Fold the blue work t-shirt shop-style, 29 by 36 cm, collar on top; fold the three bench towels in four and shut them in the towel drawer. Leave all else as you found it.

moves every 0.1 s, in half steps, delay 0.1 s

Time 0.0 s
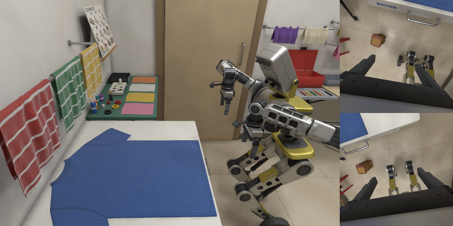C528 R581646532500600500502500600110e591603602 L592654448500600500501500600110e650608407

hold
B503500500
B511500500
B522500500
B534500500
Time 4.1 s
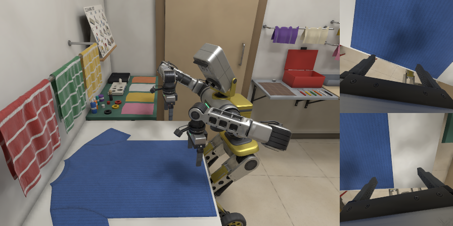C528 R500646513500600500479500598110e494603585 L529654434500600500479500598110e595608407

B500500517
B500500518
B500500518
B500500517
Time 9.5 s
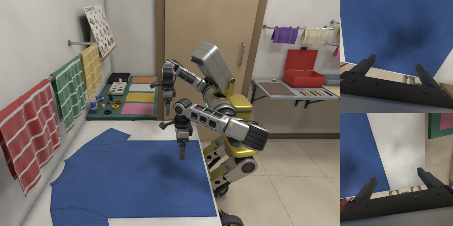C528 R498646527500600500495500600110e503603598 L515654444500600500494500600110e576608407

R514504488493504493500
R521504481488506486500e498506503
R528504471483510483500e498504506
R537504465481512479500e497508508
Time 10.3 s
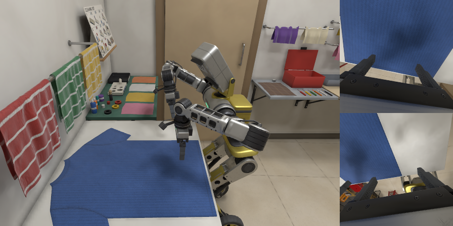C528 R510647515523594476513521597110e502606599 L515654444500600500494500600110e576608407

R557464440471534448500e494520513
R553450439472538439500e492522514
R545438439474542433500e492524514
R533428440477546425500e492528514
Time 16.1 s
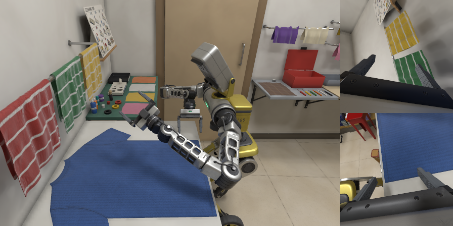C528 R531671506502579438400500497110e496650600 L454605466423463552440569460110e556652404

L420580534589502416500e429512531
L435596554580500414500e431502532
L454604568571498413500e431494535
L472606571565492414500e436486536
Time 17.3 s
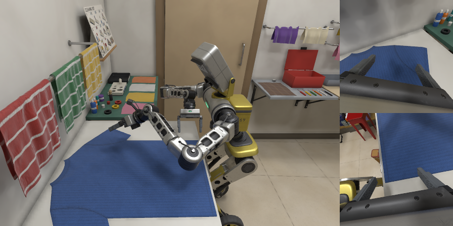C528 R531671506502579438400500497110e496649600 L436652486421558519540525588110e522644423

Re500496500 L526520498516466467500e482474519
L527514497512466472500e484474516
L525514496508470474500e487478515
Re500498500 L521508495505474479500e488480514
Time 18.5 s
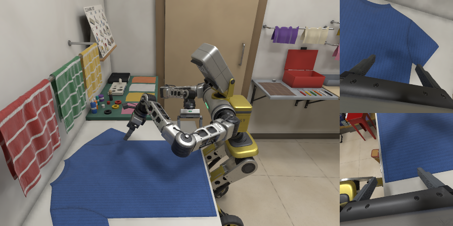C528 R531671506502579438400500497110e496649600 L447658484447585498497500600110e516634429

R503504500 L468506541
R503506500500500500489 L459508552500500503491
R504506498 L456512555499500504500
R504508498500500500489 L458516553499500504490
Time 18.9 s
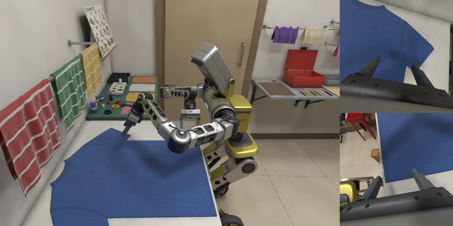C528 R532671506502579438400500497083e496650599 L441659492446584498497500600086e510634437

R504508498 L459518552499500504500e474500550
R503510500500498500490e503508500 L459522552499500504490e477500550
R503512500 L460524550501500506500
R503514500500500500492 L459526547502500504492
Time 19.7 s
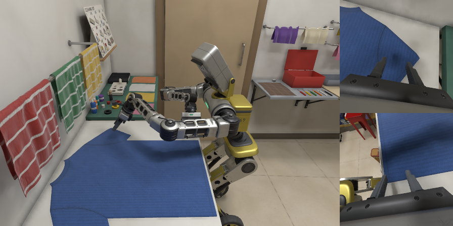C528 R533676506502579438400500497050e496653599 L423669514442581498497500600053e501637461

R503520500 L464544538
R503520500 L466546535502500504500
R501518498 L472540529502500504500
R500514500 L481528521
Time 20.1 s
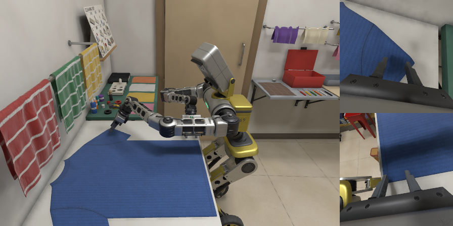C528 R534680505502579438400500497046e497656599 L415678522440580498497500600048e500641473

L490514510499500502500
R502502501500500500497 L496504502499500502497
R502500501500500500497 L500500500
R500500500
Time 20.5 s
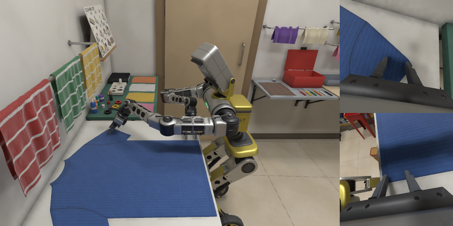C528 R534682505502579438400500497043e497657599 L412682525439579498497500600045e500642478

hold
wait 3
R501502498 L498502499
R501504496 L497502500
R501506496 L497502500
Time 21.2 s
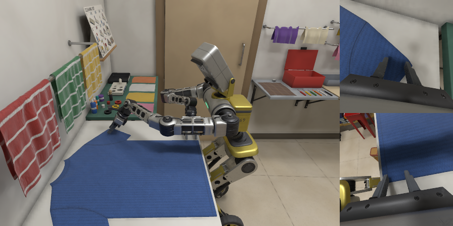C528 R534682505502579438400500497043e497657599 L412682525438579498497500600045e500643478

R500506497 L499502502
R500504497 L498502499
R500504497 L497502500
R501504496 L498502499
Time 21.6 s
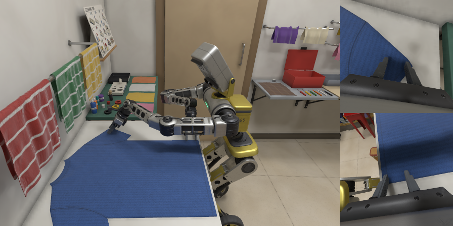C528 R534683504502579438400500497043e498658598 L412683525438579498497500600045e500643479

R498504496500500500496 L498502499500500500496
R497504498 L499502494
R495504497500500500495 L499502494500500500494
R493504495 L499502494
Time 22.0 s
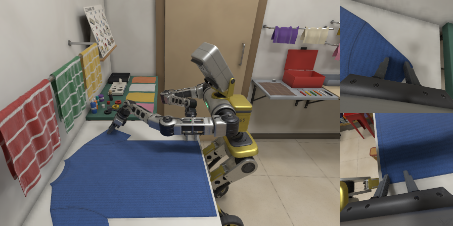C528 R534684504502579438400500497039e498658598 L411683525438579498497500600041e500643479

R495506497500500500495 L499504494500500500495
R494506498 L497504493
R493506500503500500495 L499502492500500500495
R491506499 L499502492
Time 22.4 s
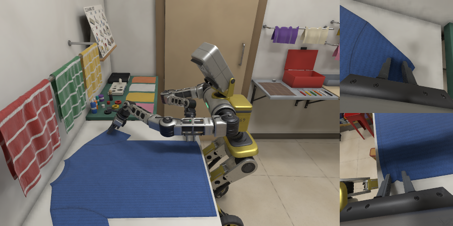C528 R533684503502578438400500496029e498659598 L411683523438579498497500600030e500643478

R493506500502502501495 L499502494500500500495
R493506500 L499504494
R493506500501500498495 L497504493500500500494
R493508500503500500500 L497502493
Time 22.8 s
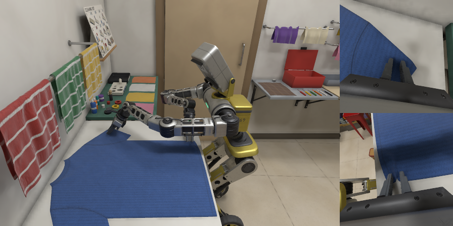C528 R531684503502578438400500497019e498658599 L411684522438579498497500600020e500644477

R492508501502500501493 L497502493501500498493
R488508499502500501493 L499502492501500498493
R490508500503500500495 L499504492500500500495
R493508500503502500500
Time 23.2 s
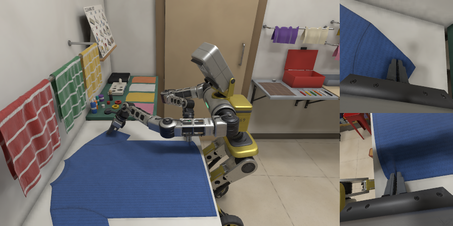C528 R530684503502578438400500496005e498658600 L410684520439579498497500600004e500644476

R494508501 L498504499
hold
hold
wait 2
L501496498500500497510
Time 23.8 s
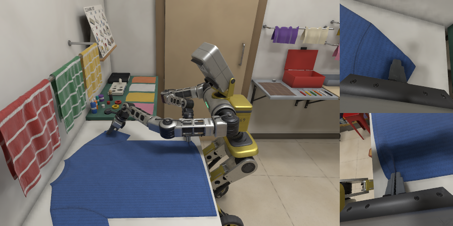C528 R529684503502578438400500496002e498658600 L410684520438579498497500600000e500644475

L504490498500500493515
L506484499500498490500
L507480500501498488530
L506486499501500488500
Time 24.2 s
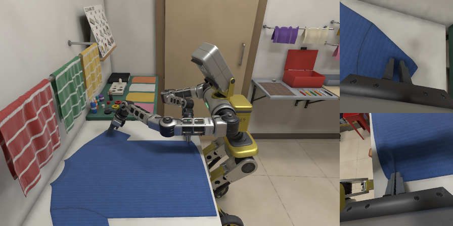C528 R529684503502578438400500496002e498658600 L411682520443582498496500600030e500643476

L504494498501500488516
L506502499501500488500
L506506502500500490500
L504512501499500492500
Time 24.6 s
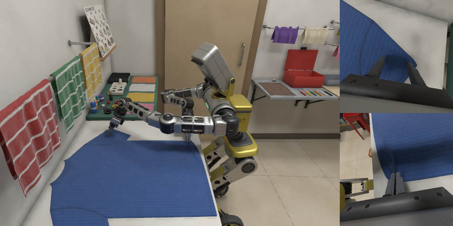C528 R529684503502578438400500496002e498658600 L413681519450587498496500600061e500640480

L502516501499500494500
L501512498
L500504500501500498500
hold
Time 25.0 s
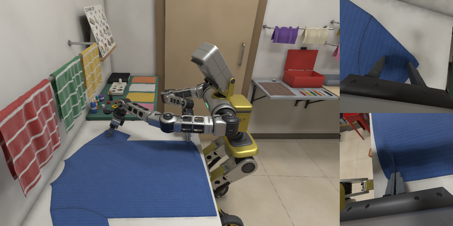C528 R529684503502578438400500496002e498658600 L413683520453588498496500600061e500640483

hold
L498502499
L498504499
L497506500
L497506500
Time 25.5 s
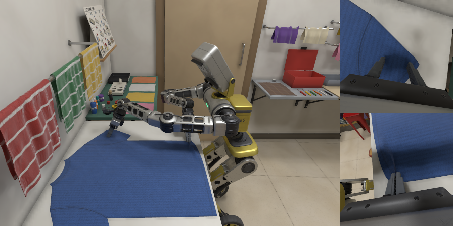C528 R529684503502578438400500496002e498658600 L413683519453588498496500600061e500640483

hold
L498504499
L497504500
L497506500
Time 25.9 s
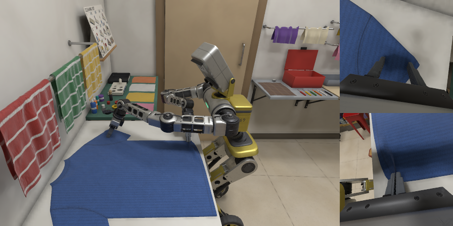C528 R529684503502578438400500496002e498658600 L413684519453588498496500600061e500641484

hold
L498504499
L497506498
hold
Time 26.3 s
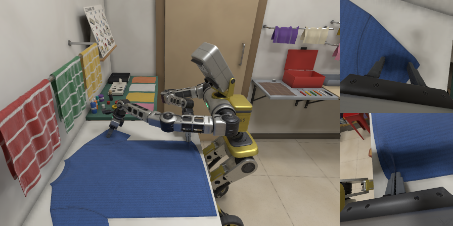C528 R529684503502578438400500497002e498658600 L412684520453588498496500600061e500641484

L498506499500500500494
L498506496
L499508494500500500494
L499508492
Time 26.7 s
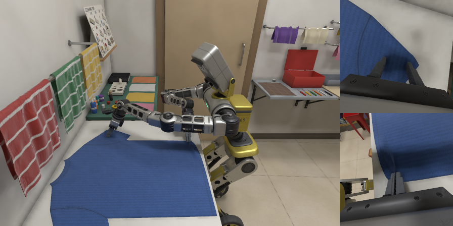C528 R529684503502578438400500497002e498658600 L412684519453588498497500600049e500641484

L499508492500500500495
L500508490
L499510492500500497494
L498510489
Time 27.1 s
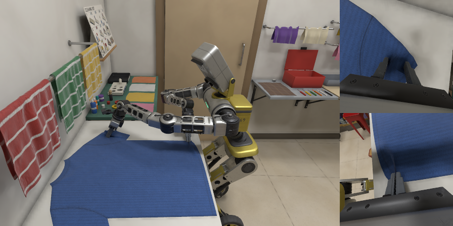C528 R529684503502578438400500497002e498658600 L412685518452588499497500600038e500641482

L499510492500500500494
L500510490
L500510490498498499494
L500512490
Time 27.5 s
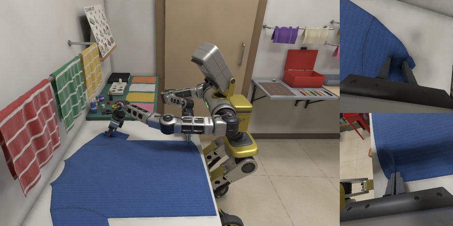C528 R529684503502578438400500497002e498658600 L412685516452588499497500600026e500642481

L500512490500500497494
L498512489
L500512490500500497494
L500512490
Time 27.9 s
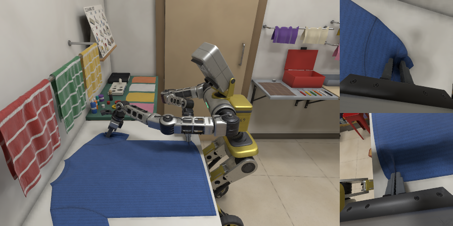C528 R529684503502578438400500497002e498658600 L412685515453588499497500600014e500642480

L501512488500498500493
L500512486500498500493
L499512487
L498512489
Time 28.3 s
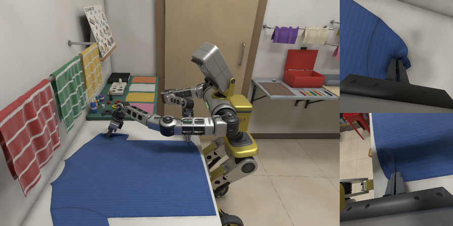C528 R529684503502578438400500497002e498658600 L412685514452588499497499600006e500642477

hold
L499512494
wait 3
R497502500 L499502494
R498494499 L500490493498500499500
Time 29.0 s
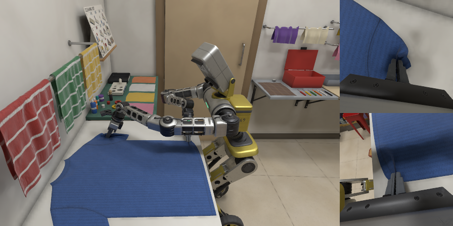C528 R529684503502578438400500497002e498658600 L412684513452588499496499600006e500642477

R498484496 L499472492497500500500
R500476493 L500456490498500503500
R501472491 L501452488499500504500
R502472490 L500456483
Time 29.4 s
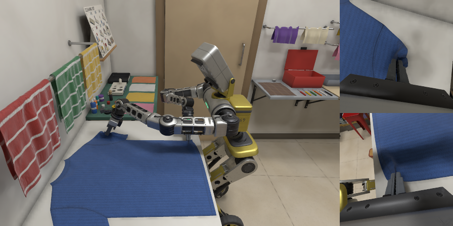C528 R529679501502579439400500497002e496655597 L412677511451587498496501600005e500639474

R501474488 L501458478502500504500
R500476483 L500460476501500506500
R499478480 L500462468501500506500
R502478480 L500464468504500505500
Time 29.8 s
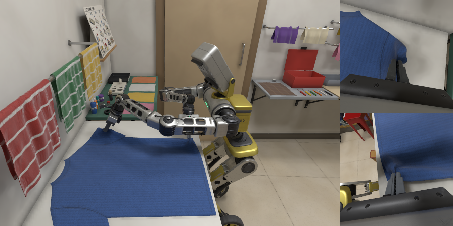C528 R529675498502579439400500497002e495652594 L412669506448586498496500600005e500637470

R501480478500500500500 L501468464508500503500
R500482476 L500472461510500502500
R500484473 L500474458510500502500
R501486474 L501478457510500502500
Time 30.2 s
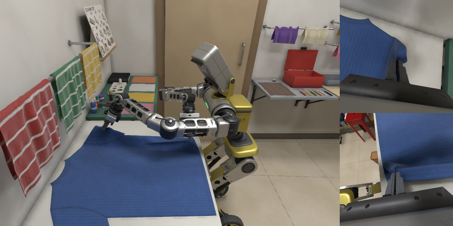C528 R529670493502579439400500497002e494648586 L412661497446584504497493600005e502635459

R501490474 L501482457510500502500e515496454
R501492471 L501486457510500502500
R501492471 L501488454510500502500
R501494471 L502492452512500501500
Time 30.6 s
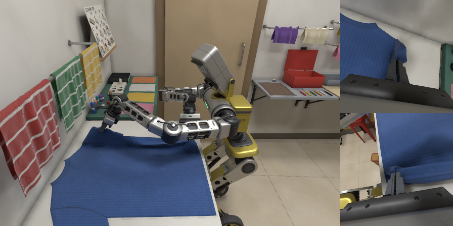C528 R530668487502579439400500497002e494647581 L412658489445583510497486599005e504635452

R502496470 L503496451510500500500
R502498470 L502496452510500500500
R502500470 L502498452510500500500
R501502471 L500502451512500501500
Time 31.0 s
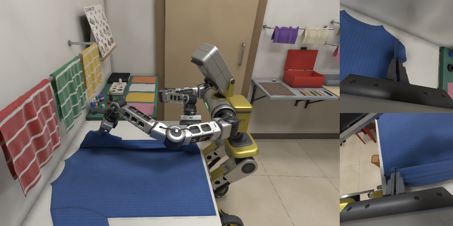C528 R530667481502579439400500497002e495646575 L413657478444581517497478597005e506636445

R501504471 L502506452512500501500
R501506471 L502512452510498500500
R501508471 L501514454510498500500
R501510471 L501516454512500501500
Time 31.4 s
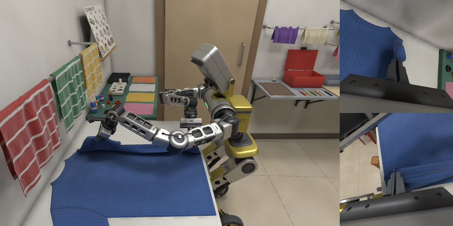C528 R530668474502579439400500497002e496645569 L413658468444580523496470595005e509639439

R501512474 L501518457512500501500
R500514476 L502524460512500501500
R502516477 L502526462512500501500
R502518477 L502530462510500500500
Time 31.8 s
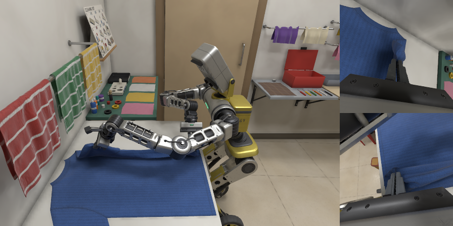C528 R530671469502579439400500497002e497646565 L413663458444577530497462592005e512643435

R501516481 L501526471507500500500
R501512488 L501520481507500500500
R501506496 L501510488
hold
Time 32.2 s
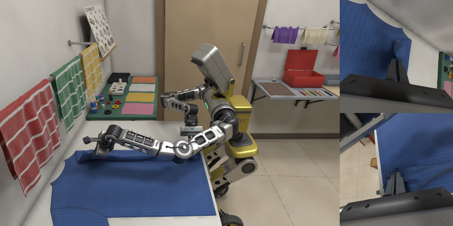C528 R530674465502579439400500497002e499648562 L414668453444575534496456590005e514646432

hold
R500500500
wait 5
R501504498 L500506497504500501500
R501508496 L500514493509500501500
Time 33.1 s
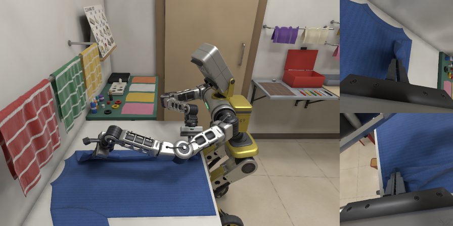C528 R530674465502579439400500497002e499648562 L414668453444575534497456590005e514646432

R502514494 L501522488513500502500
R502518494 L501526488516500502500
R502518494 L499530487516500502500
R502518494 L499530487513500502500e508512496
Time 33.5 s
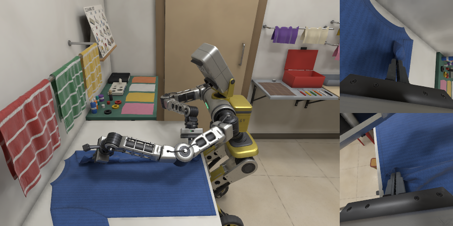C528 R531677464502579439400500497002e499649561 L414672451443571541497448586005e515650431

R502520494 L501530488509500501500
R502518494 L501528488
R503516495 L500524493
R502512497 L501518496
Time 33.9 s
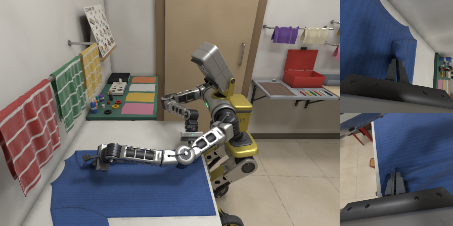C528 R531681463502579439400500497002e500651560 L414678448442568546497443582005e516652431

hold
hold
hold
hold
R506500499500500500511 L500498497500500500506
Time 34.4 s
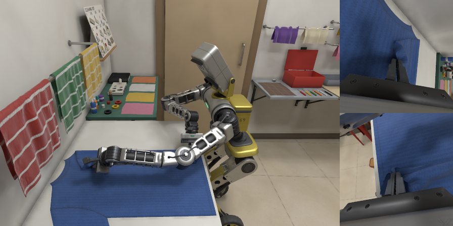C528 R531682462502579439400500497002e500652560 L414681447442568546497443582005e517653431

R513500499498500499530 L500496493500500500522
R516498499 L500492490
R514496498500500500504 L499488487500500500504
R510488492 L502484484
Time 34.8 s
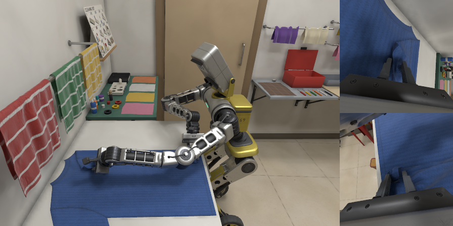C528 R533682462502579438400501497032e500652559 L414680446442568546497443582027e516652431

R505478489500500500505 L503480482498500499503
R501474491 L503476485
R501474496 L503474492496500499500
R497474498504500501500 L503476495490500500500
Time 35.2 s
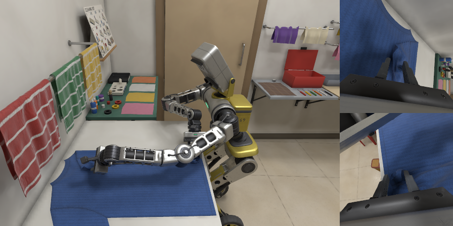C528 R535678460502579439400500497041e501650557 L414675443443568545497443582034e516650431

R493476503507500500505 L504476501483500500500
R489478505507500500500 L506476502481500499500
R487478508507500500503 L505476506481500499500
R485480511507500500500 L506474509481500499500
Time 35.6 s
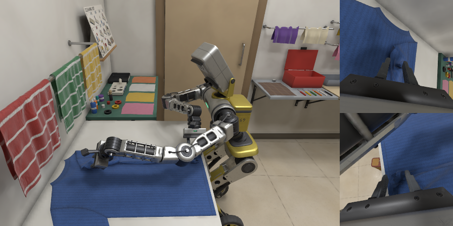C528 R533673461502581442400500497046e501646555 L415670442443573538497452588034e516647429

R482480512507500500500 L506476512483500500500
R482484512506500502500 L506480512486500500500
R486488510504500501500 L504486508490500500500
L502492504
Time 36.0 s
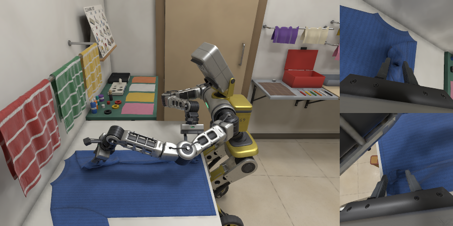C528 R530669463502584446400500497049e500642556 L417665445443577528497464593034e517644428

L502498501498500499500
hold
R500500500 L499500502
hold
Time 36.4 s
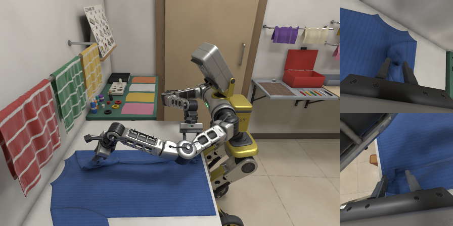C528 R529668464502585447400500497049e500642556 L417664445443578526497466594034e517644428

R500500500500500500497 L499500502500500500497
R500500503 L501500508497500500500
R504502505500500500494 L500502517496500499494
R506504509497500500500 L502504526491500499500
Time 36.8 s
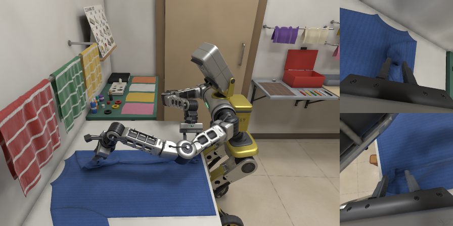C528 R529668464502585447400500497040e500642557 L417664446443578525497468595027e516644429

R506506509496500499493 L501504533488500496495
R508508510 L502506536487502498500
R508508510497500500493 L502508536487502498495
R506510509 L501512533488500496500
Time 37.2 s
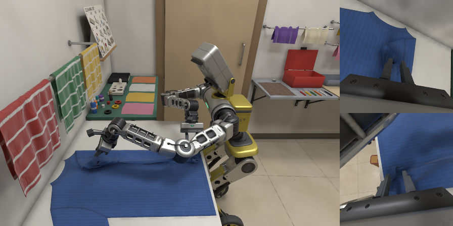C528 R530669466502584445400500497033e499643559 L417665452444581519497475597022e515643430

R507512507497498500496 L501510533488500496500e491494513
R507512505496498499500 L503514531487500498500e490490510
R507512505496500499500 L503514531487500498500e491498513
R507514505496500499500e496506509 L503518531488500496500e489502519
